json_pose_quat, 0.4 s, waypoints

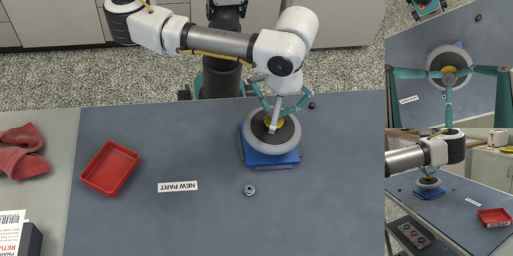R 568 36 111, 0 0 -100, 78 63 0, 26, tips 0 -19 167, 17 9 167, -17 10 167. Camera 1156 -205 928, -58 4 -81, 9 100 -2
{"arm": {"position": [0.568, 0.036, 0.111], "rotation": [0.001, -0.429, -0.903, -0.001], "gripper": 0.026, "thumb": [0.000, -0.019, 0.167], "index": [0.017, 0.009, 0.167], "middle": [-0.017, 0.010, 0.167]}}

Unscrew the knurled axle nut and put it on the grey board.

{"arm": {"position": [0.568, 0.014, 0.143], "rotation": [0.001, -0.430, -0.903, -0.001], "gripper": 0.011, "thumb": [0.000, -0.013, 0.165], "index": [0.009, 0.005, 0.163], "middle": [-0.010, 0.006, 0.164]}}
